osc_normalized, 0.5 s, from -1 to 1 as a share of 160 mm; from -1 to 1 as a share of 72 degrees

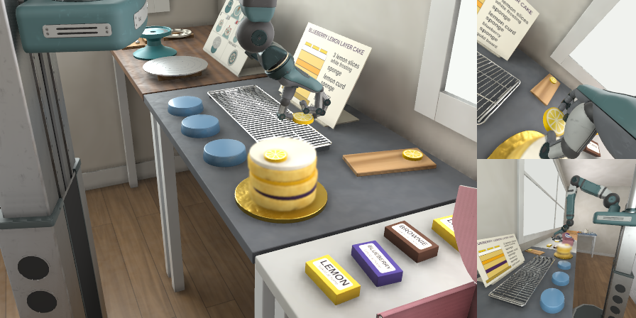R 484 64 1017, 0 0 -100, 99 11 0, 28, tips 16 17 107, 16 76 108, 6 43 73. Camera 269 -979 1469, 6 89 -46, 100 -7 -1

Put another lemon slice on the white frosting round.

[-0.403, -0.212, -0.151, 0.002, -0.006, -0.057, 0.44, 0.000, 0.000, 0.000, 0.000, 0.000, 0.000, 0.000, 0.000, 0.000]
